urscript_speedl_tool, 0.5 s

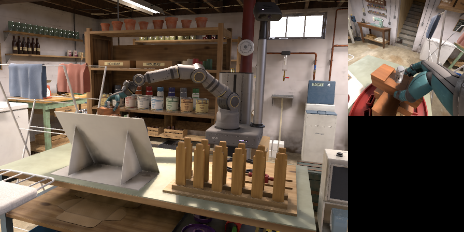R -329 229 1534, -26 85 -46, -87 0 49, 39, tips 14 13 104, 21 65 105, 5 65 105. Base. Camera 461, 0 17 99, 100 -1 0

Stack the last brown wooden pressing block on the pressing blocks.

speedl(in_tool([-0.001, 0.000, 0.002, 0.00, 0.00, 0.00]), a=5)
rq_move(89)
set_thumb([-0.004, -0.059, 0.010])
set_index([0.002, 0.036, 0.004])
set_middle([0.002, 0.036, 0.006])
set_base([0.000, 0.000, 0.000])
